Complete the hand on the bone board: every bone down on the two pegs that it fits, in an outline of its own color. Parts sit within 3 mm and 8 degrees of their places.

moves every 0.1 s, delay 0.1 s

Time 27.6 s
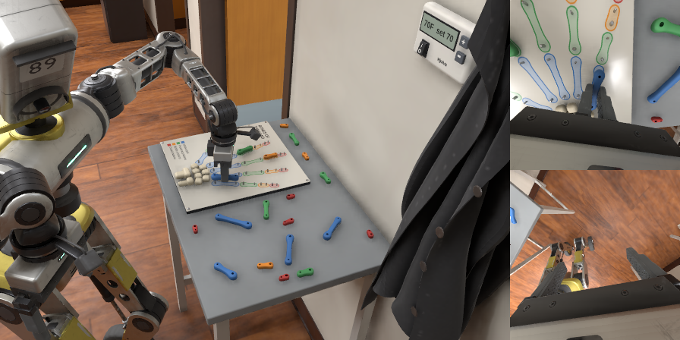C539 R429658359500600500477500403110e367620326 L481722510500600500497500400011e440651568

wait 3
L500501500
L500503500
L500505500
L500505500
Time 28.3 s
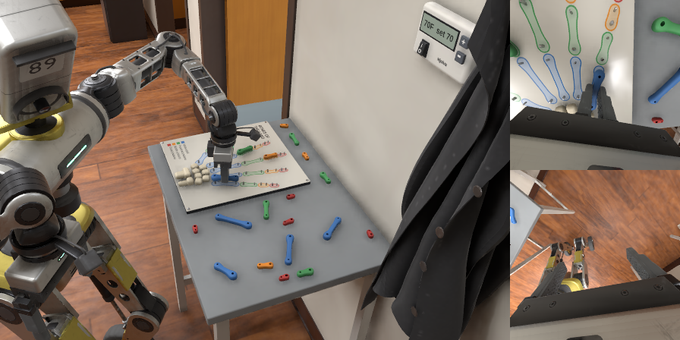C539 R429658359500600500477500403110e367620326 L481723510500600500496500400011e441651567

L500505500
L500506500
L500506500
hold
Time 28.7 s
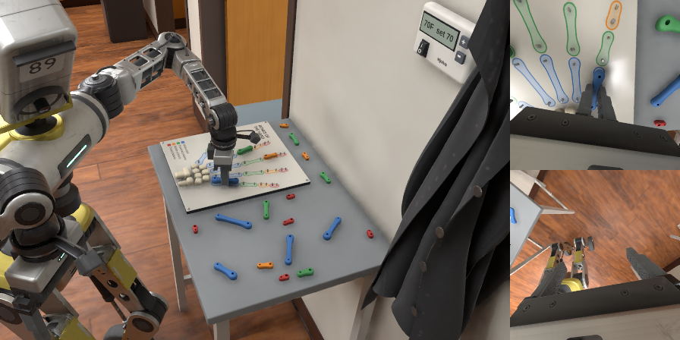C539 R429658359500600500477500403110e367620326 L481725510500600500496500400011e441651567

L500501500
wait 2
L500501500500500500510
L500501500500500500509
hold
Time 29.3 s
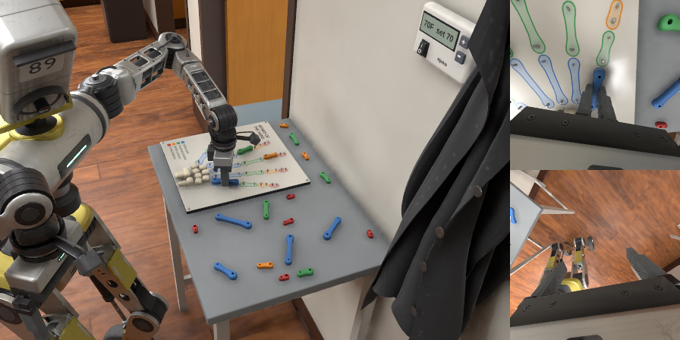C539 R429658359500600500477500403110e367620326 L481726510500600500496500400021e441651567

hold
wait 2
L500490500
L500481499
L500481495
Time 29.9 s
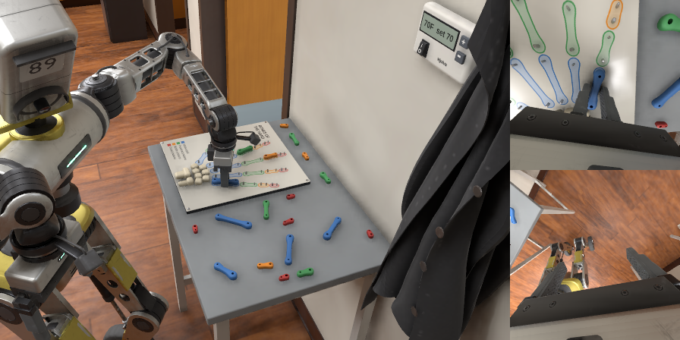C539 R429658359500600500477500403110e367620326 L481723510500600500496500400020e440651568

L501485487500503500500
L502491471500507500500e525493485
L502495456500510500506e540489474
L503498445501512500500
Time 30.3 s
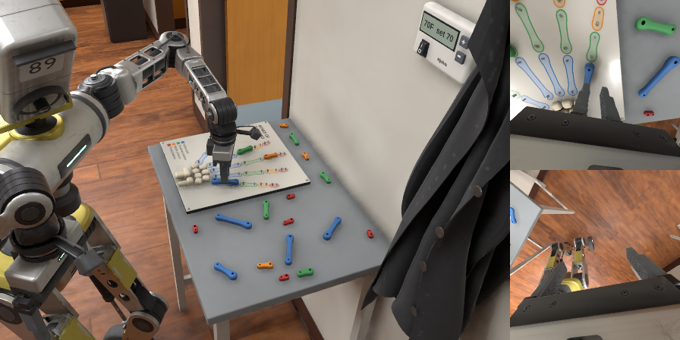C539 R429658360500600500477500403110e367620326 L482717501500600500489500401020e451648562

L503500440500513500500
L502500438499513500500
L502500438500513500500
L503500438500513500500
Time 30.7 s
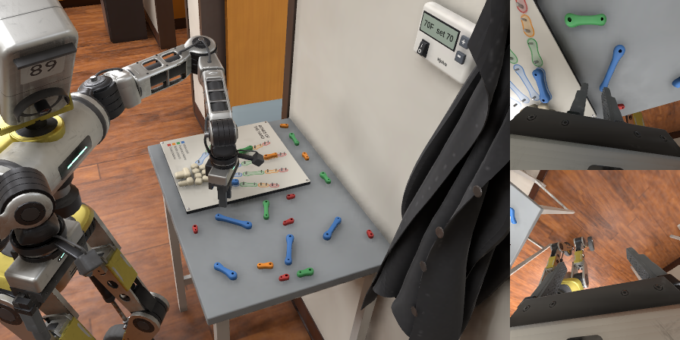C539 R429658359500600500477500403110e367620326 L483717475500600501470501404026e471645540

L502500438499514500500e528498443
L502500438499514500500e522497441
L503501440499513500500
L502503448499511500500
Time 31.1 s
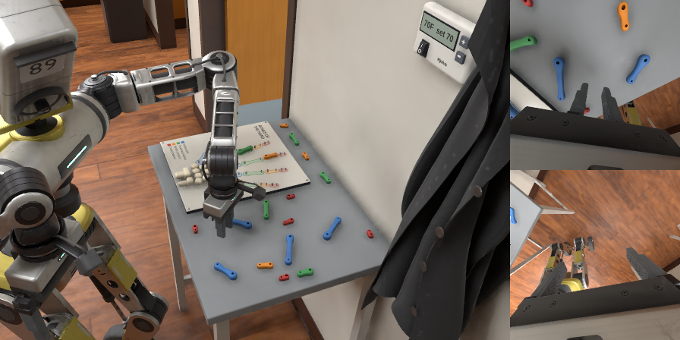C539 R429658360500600500477500403110e367620326 L484717448500600501451500413026e482645514

L502504459499509499500
L501507475500506499500
L501509488500503500500
L501508496
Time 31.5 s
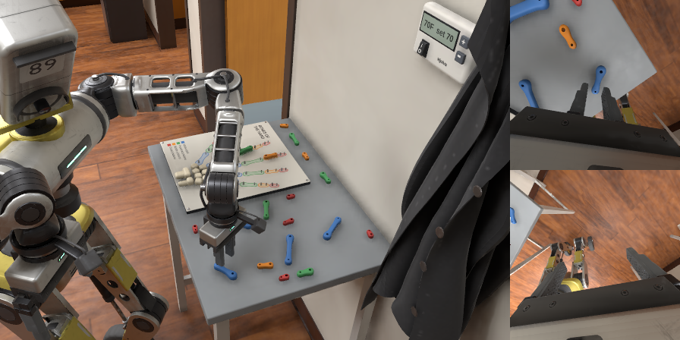C539 R429658359500600500477500403110e367620326 L485720433500600501442501419026e483647502

L501506499
L500503500
hold
hold
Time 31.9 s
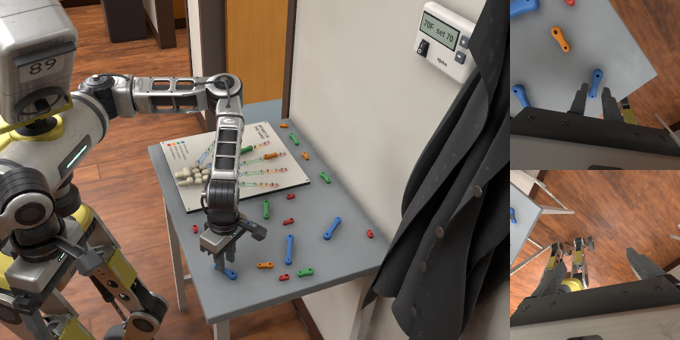C539 R429658359500600500477500403110e367620326 L485722432500600500441500419026e483648501

hold
L500506500
L500513500
L500515500
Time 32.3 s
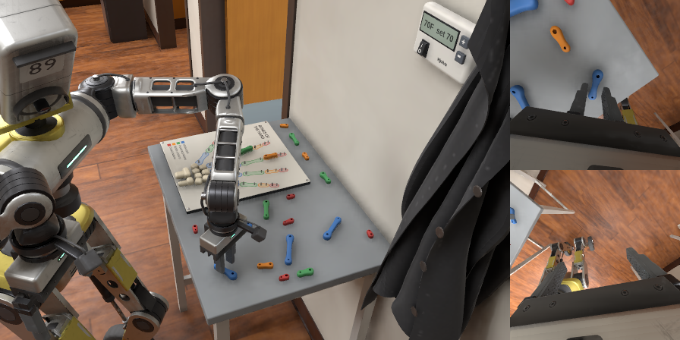C539 R429658359500600500477500403110e367620326 L485724432500600500441500419026e483650501

L500513500
L500509500
hold
L500501500
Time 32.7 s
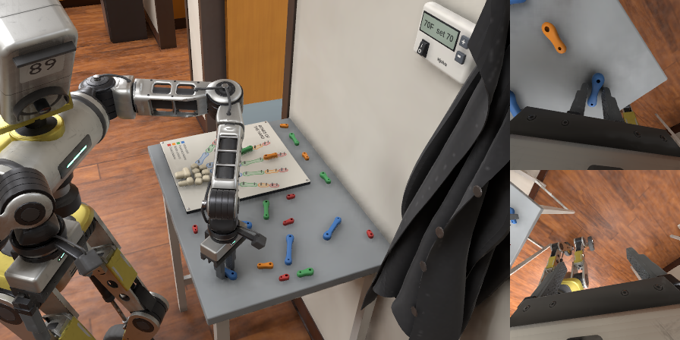C539 R429658359500600500477500403110e367620326 L485728432500600500441500419026e483652501

L500500500499500500474
hold
L500500500500500500500
hold
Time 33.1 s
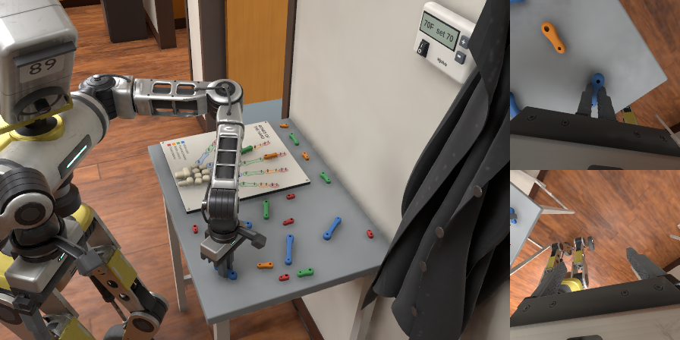C539 R429658359500600500477500403110e367620326 L485728432500600500441500419011e483652501

hold
hold
L500487500
L500475501
L499474506500502500500
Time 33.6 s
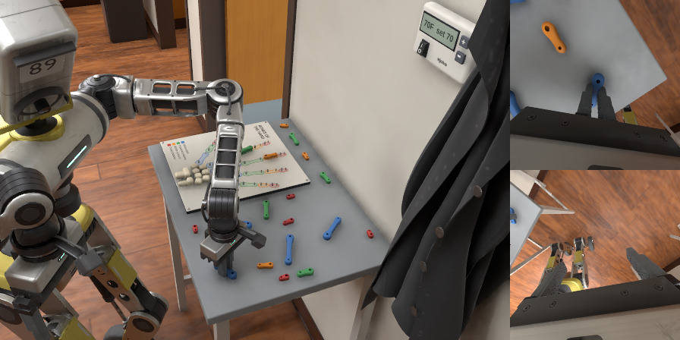C539 R429658359500600500477500403110e367620326 L485725432500600500441500419011e483649502

L497481513500505500500
L494488529500510500500
L491494545500516500500
L488498557500520500500
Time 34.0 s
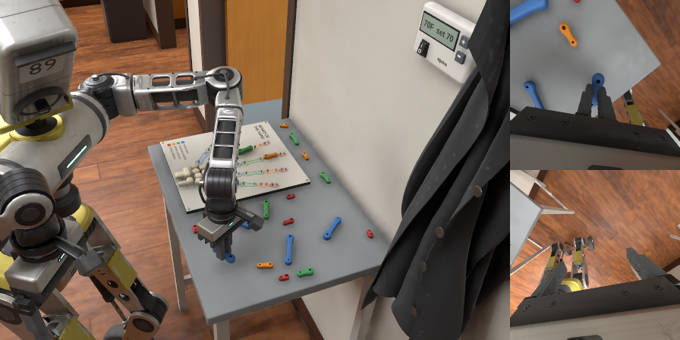C539 R429659359500600501477501403110e367620326 L483717441501600499433500426011e482646515

L487500562501522500500e482495558
L487500563501522500500e475496559
L487500563501522501500e467500562
L487501564501523501500e459504560
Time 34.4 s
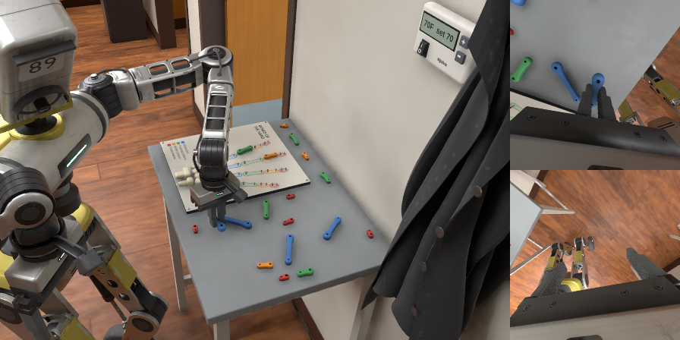C539 R429659359500600501477501403110e367620326 L477717468501600499412500452011e470645542

L487500564501523500500e450505558
L487500564500522500500
L487500564501522500500
L487500564501523500500
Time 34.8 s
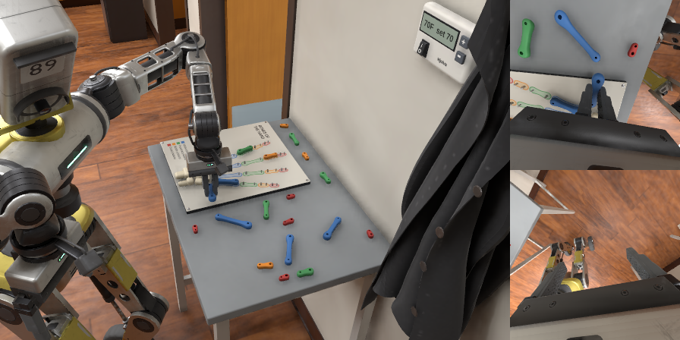C539 R429658359500600501477501403110e367620326 L471717496500600499401500484011e444649566

L487500564501523501500
L487501564501522500500
L488501562501521500500
L489503554501519500500e442513501
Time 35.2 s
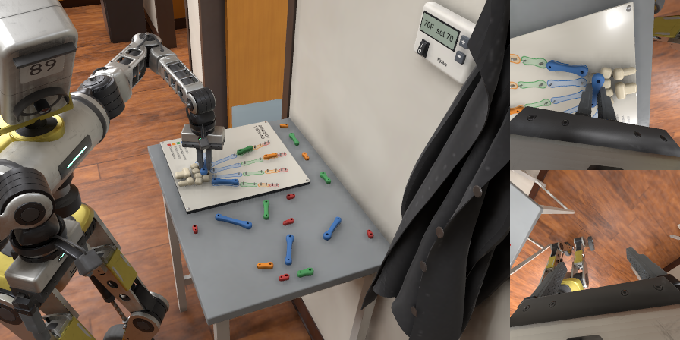C539 R429658359500600501477501403110e367620326 L465717523501600499402501518011e411656574

L491505544501515501500
L495507528501509501500
L498509515501505500500
L500508506
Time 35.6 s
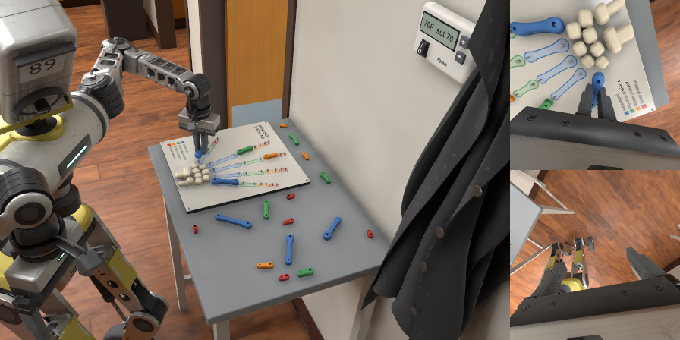C539 R429658359500600500477500403110e367620326 L462719538500600499407500536011e399658573

L500506501
L500503500
hold
hold
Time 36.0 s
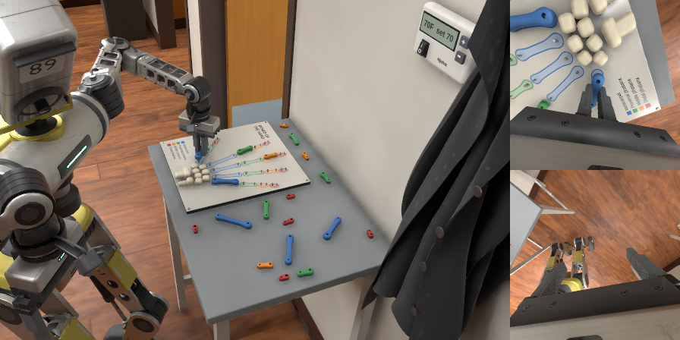C539 R429658359500600500477500403110e367620326 L462721539500600500407500537011e398658573

L501501500
L501503500
L500504500
L500505500
L500506500
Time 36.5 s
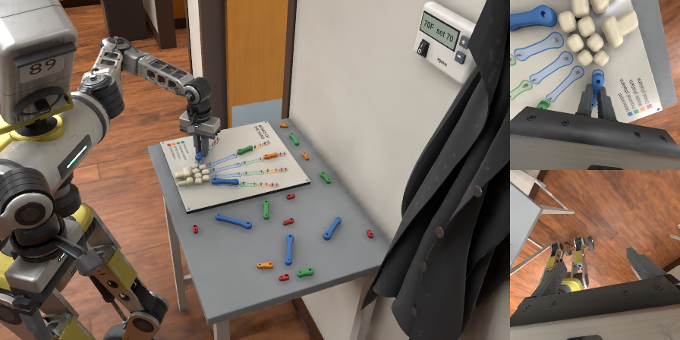C539 R429658359500600500477500403110e367620326 L462723539500600500407500537011e399658574

L500506500
L500505499
L500504500
hold
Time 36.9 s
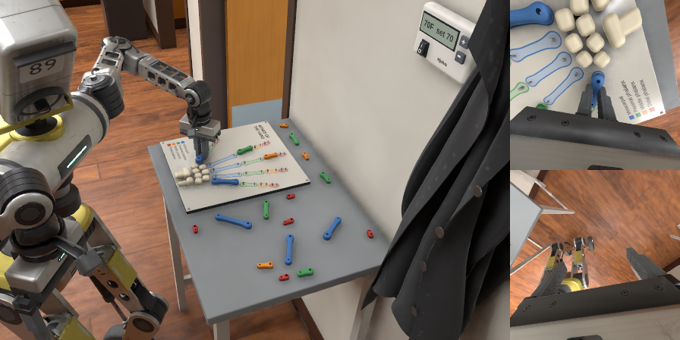C539 R429658359500600500477500403110e367620326 L462725539500600500407500537011e400657574

L500501500
hold
hold
L500501500500500501511
hold
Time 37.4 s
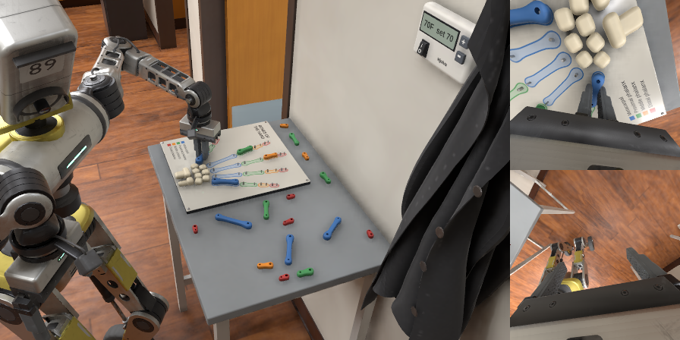C539 R429658359500600500477500403110e367620326 L462725539500600500407500537017e400657574

hold
hold
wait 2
L500490500e497505499
L500481499
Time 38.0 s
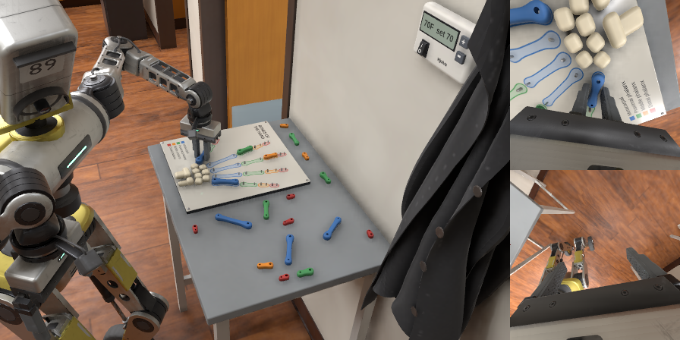C539 R429658359500600500477500403110e367620326 L462724539499600500407499537022e400658574

L500481495500499499500
L500486488500497500500
L501491473500494500500
L501495458500490500503
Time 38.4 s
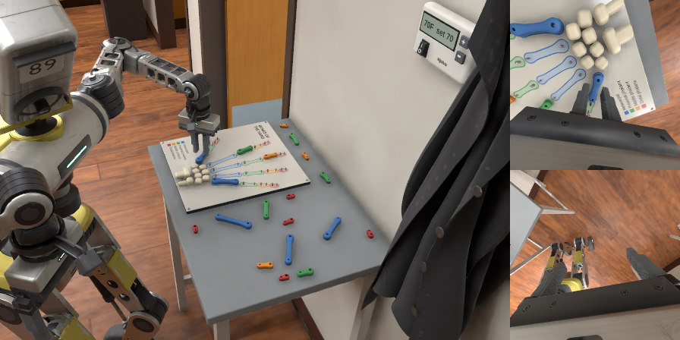C539 R429658360500600500477500403110e367620326 L462717533500600500405500532022e403658574

L501499448500488500500
L501500444500487500500
L501500443500486500500
L501500442499485500500
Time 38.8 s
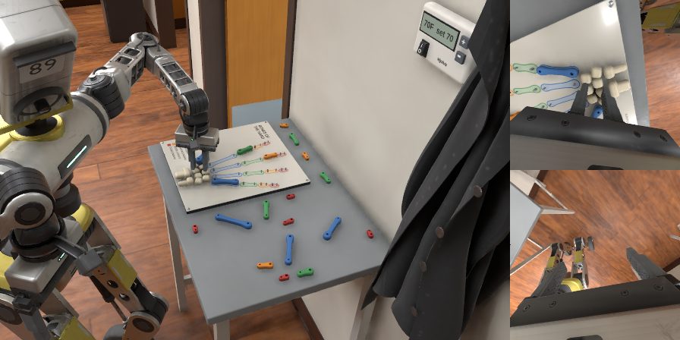C539 R429658360500600500477500403110e367620326 L463717510500600501401500514025e428652572

L501500441499485500500e574483467
L502500442499485500500e571483458
L503500443500486500500e565486450
L501500444499486500500e555491444
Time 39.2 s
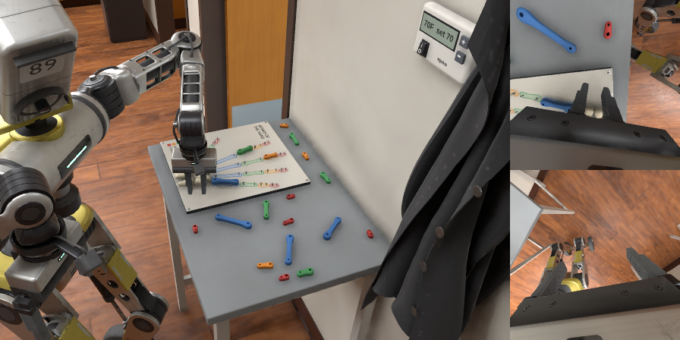C539 R429658359500600500477500403110e367620326 L463717484500600501400500493025e460646554

L501502451499488500500
L501505461499490500500
L501507475499494500500
L501508488499497500500
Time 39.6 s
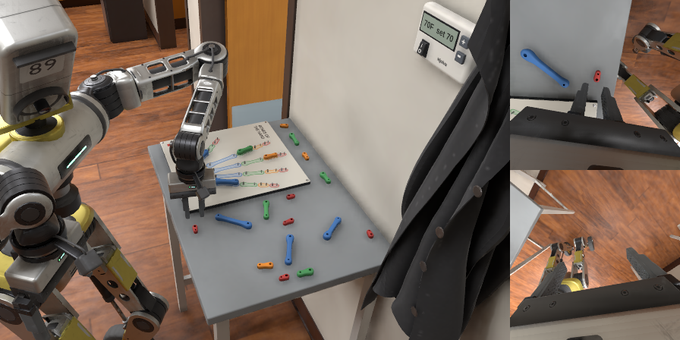C539 R429658359500600500477500403110e367620326 L464719467500600500402500478025e474645536

L500508496
L500506499
L500503500
hold
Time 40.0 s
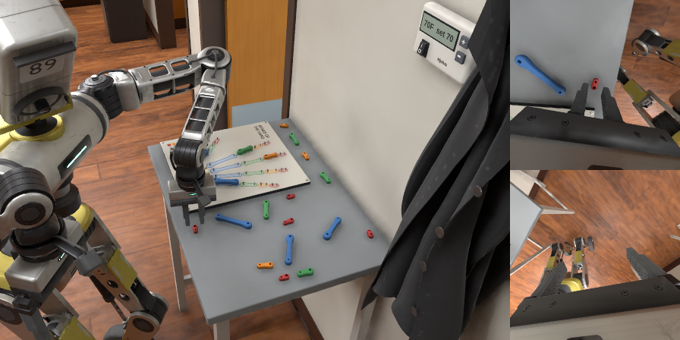C539 R429658359500600500477500403110e367620326 L464722466500600500403500477025e475647535

hold
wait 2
L500507500
L500513500
L500515500
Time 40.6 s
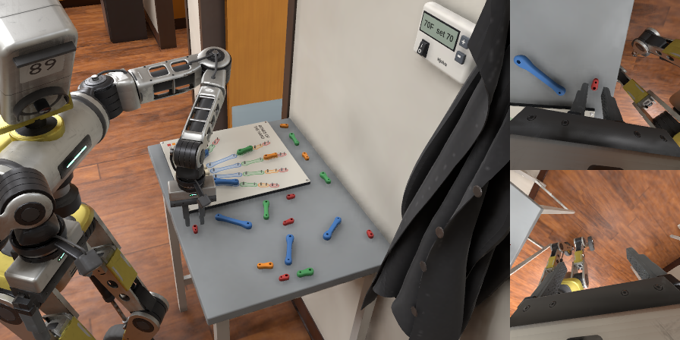C539 R429658359500600500477500403110e367620326 L464724466500600499403500477025e475649535

L500513500
L500508500
L500504500
hold
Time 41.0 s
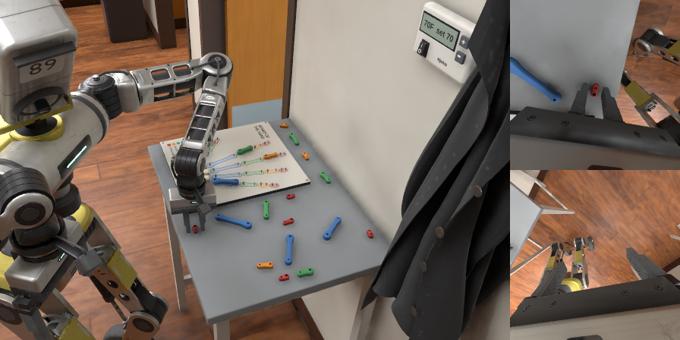C539 R429658359500600500477500403110e367620326 L464728466500600500403500478025e475651534

hold
L500500500501500499475
hold
L500500500500500500500
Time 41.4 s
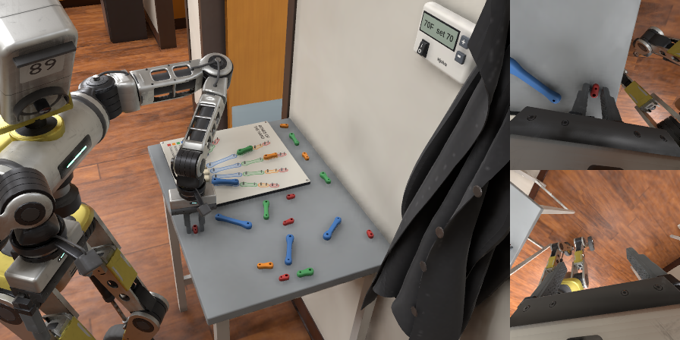C539 R429658359500600500477500403110e367620326 L464729466500600500403501477013e475651533

hold
hold
hold
L500487500
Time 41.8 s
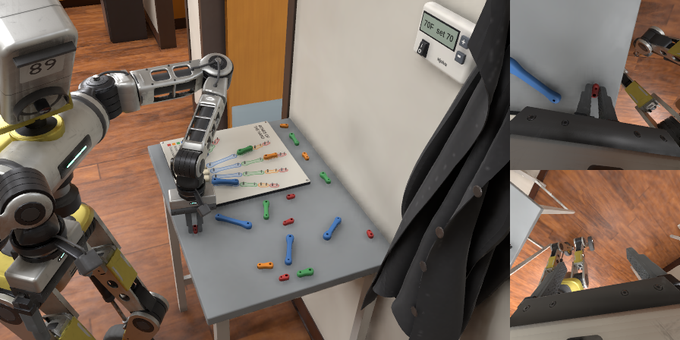C539 R429658359500600500477500403110e367620326 L464729466500600500403500478013e475651534

L501475501500499500500e497484505
L505474503500497500500e495484508
L510480508500493500500e492489513
L523488519500483500500e486494523
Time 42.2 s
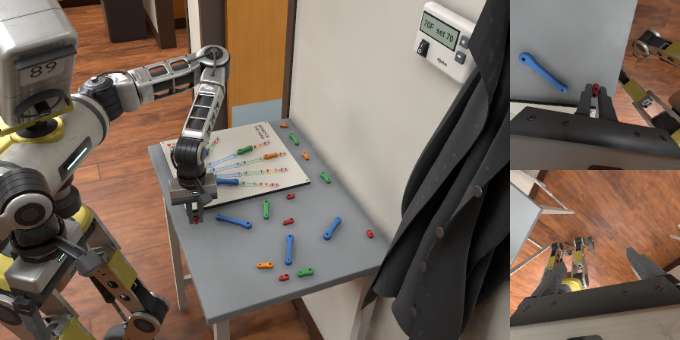C539 R429658359500600500477500403110e367620326 L466719468500600500404500472013e473645537

L537495529500474500500e480498531
L545499536500468500500e478501530
L549499539501466500500
L550499541501465500500
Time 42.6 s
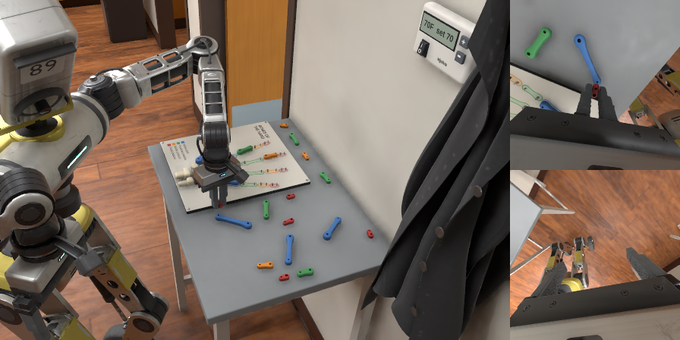C539 R429658359500600500477500403110e367620326 L484717483500600500426500433013e464645550

L551501541500464500500
L550501540500464499500
L548500539501465499500
L542502534501470500500
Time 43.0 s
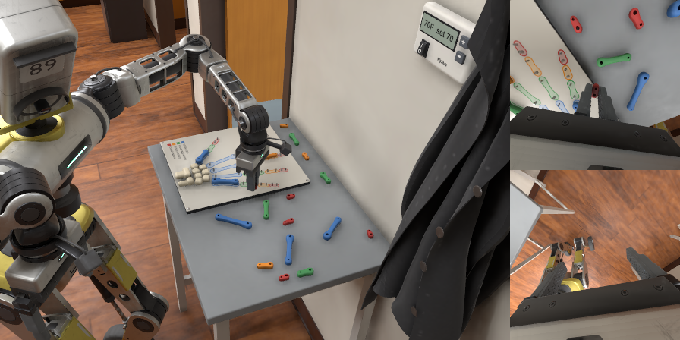C539 R429658359500600500477500403110e367620326 L506717501500600500471500404013e460647554

L534505527500477500500
L521508516500485499500e504499496
L510509507501493499500
L504508502501498499500
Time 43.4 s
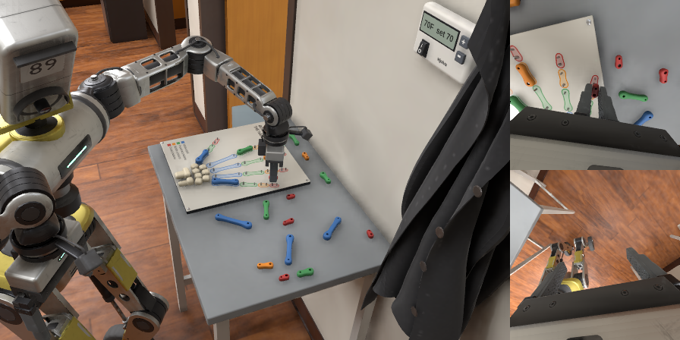C539 R429658360500600500477500403110e367620326 L516720509500600500496500400013e462647553

L501507500
hold
hold
L500500500
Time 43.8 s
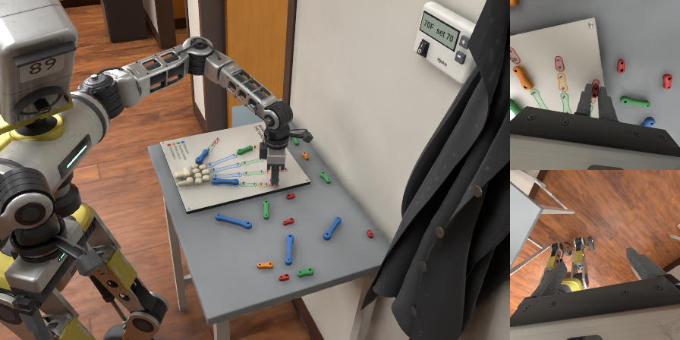C539 R429658359500600500477500403110e367620326 L516722509500600501496501400013e462648552

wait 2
L500501500
L499502500
L499504500
L500506500
